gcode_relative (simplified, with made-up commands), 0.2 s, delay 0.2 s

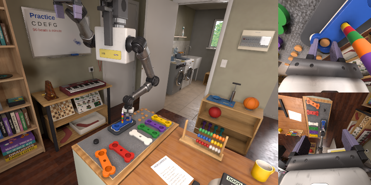R 569 100 818, 0 0 -100, 0 -100 0, 94. L 156 213 64, 0 0 -100, 21 -98 0, 37. Base. Camera 1116 670 763, -86 -33 -39, -38 92 6

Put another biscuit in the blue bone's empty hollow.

T2 G91 G1 X-36.2 Y-6.8 Z-0.3
